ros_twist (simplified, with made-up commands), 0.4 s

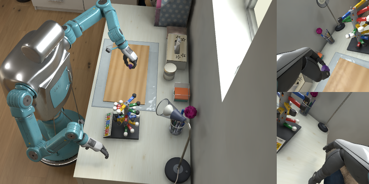R 492 -263 118, 0 0 -100, 100 0 0, 96, tips 15 -12 123, 21 106 124, 4 106 125. L 481 264 245, 0 0 -100, -99 13 0, 10, tips 16 -29 124, 16 -64 125, 6 -45 63. Base. Camera 877 -816 1630, -17 54 -82, 94 34 3

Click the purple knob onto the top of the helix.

right_twist: {linear: {x: 0.000, y: 0.000, z: 0.000}, angular: {x: 0.00, y: 0.00, z: 0.00}}
right_gripper: {position: 0.096}
right_thumb: {thumb_x: 0.000, thumb_y: 0.000, thumb_z: 0.000}
right_index: {index_x: 0.000, index_y: 0.000, index_z: 0.000}
right_middle: {middle_x: 0.000, middle_y: 0.000, middle_z: 0.000}
left_twist: {linear: {x: 0.069, y: -0.209, z: 0.093}, angular: {x: 0.00, y: 0.00, z: 0.00}}
left_gripper: {position: 0.000}
left_thumb: {thumb_x: 0.000, thumb_y: 0.000, thumb_z: 0.000}
left_index: {index_x: 0.000, index_y: 0.000, index_z: 0.000}
left_middle: {middle_x: 0.000, middle_y: 0.000, middle_z: 0.000}
cmd_vel: {linear: {x: 0.000, y: 0.000}, angular: {z: 0.000}}
